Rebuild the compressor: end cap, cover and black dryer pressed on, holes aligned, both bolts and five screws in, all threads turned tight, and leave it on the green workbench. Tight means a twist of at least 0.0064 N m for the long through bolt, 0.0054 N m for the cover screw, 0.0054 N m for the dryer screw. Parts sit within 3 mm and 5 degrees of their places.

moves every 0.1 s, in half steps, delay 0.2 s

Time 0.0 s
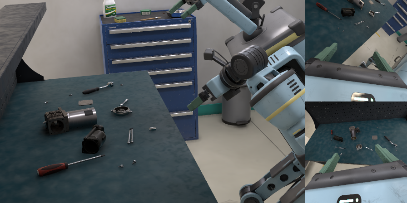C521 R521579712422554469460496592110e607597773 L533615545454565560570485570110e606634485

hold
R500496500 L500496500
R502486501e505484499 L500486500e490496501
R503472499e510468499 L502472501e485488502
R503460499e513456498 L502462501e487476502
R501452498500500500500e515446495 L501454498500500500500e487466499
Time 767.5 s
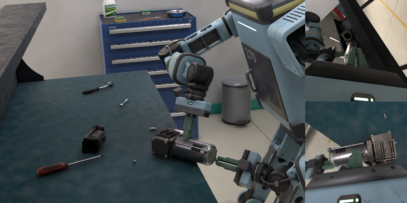C521 R521661580475590464418500557000e515616673 L548680575419499558450554432006e650640512

L500500500536500475507
L501498503575500449500
L499498502590502439500
R500520500 L500498500587502440500
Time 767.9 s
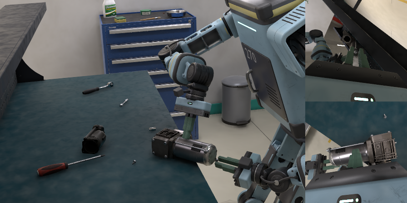C521 R521661580475590464418500557000e515616673 L548680575418499558452558434013e649639511

L498498499556502461500
L498500499515500490486
L498502499465498523500
L498504499425498551500
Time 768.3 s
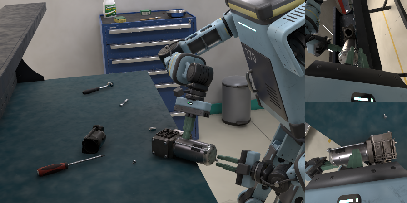C521 R521661580475590464418500557000e515616673 L548679576419500558480594472013e646638506

L498506496409500562500
L498504496414500558500
L499504497446498535500
hold
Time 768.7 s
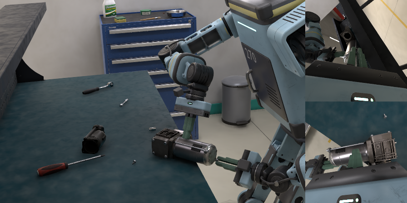C521 R521661580475590464418500557000e515616673 L548680575419499558454562437006e649639511

hold
L500502500
L500502500506500494510
L502500501537500473507
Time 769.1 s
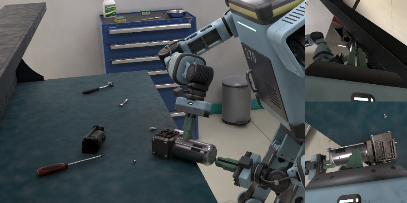C521 R521661580475590464418500557000e515616673 L548680575419499558446537425006e651640513

L501498503572502450500
L499498502589502441500
L498498499585500444500
L498498499553500462500
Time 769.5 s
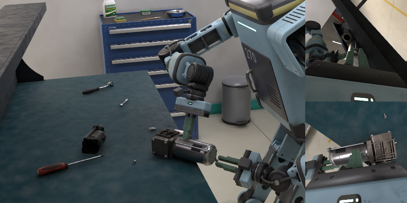C521 R521661580475590464418500557000e515616673 L548680576419500558456566439013e649639510

L498500499513500489486
L498502499465500523500
L499504497425500551500
L498506496410500561500
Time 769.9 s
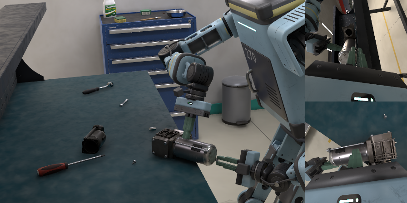C521 R521661580475590464418500557000e515616673 L548679576419500558477592468006e646638507

L498504496414500558500
L499504497445498537500
L500502500485500510510
L502500501535500477507
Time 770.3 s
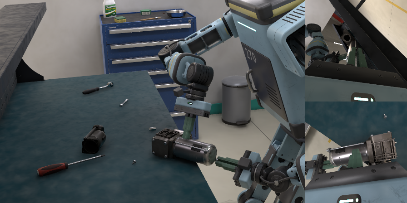C521 R521661580475590464418500557000e515616673 L548680575419500558447540426006e650640513

L500498500575500449500
L499498502591502438500
L499496502588502443500
L498498499555500463500
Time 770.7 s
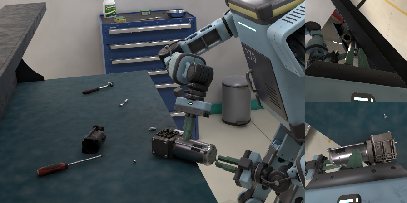C521 R521661580475590464418500557000e515616673 L548680575419500558460573444013e647639508

L498500499513500489486
L498502499465500523500e515506518
L499504497426500549500
L498506496410498561500
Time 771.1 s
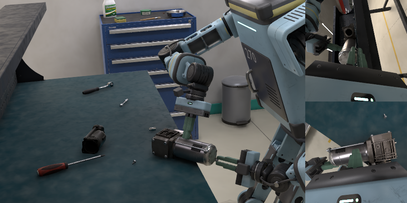C521 R521661580475590464418500557000e515616673 L548679576419500558479593471007e645638505

L498504496414498558500
L499504497445500537500
L500502500485500510510
L502500501535500477507
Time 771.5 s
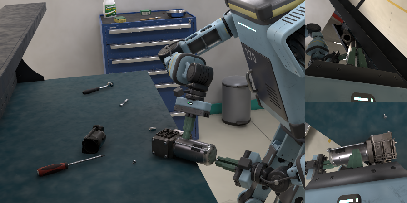C521 R521661580475590464418500557000e515616673 L548680575419500558447540426006e651640513

L500498500575500449500
L497498501591502438500
L499498502586502442500
L500498500555500463500
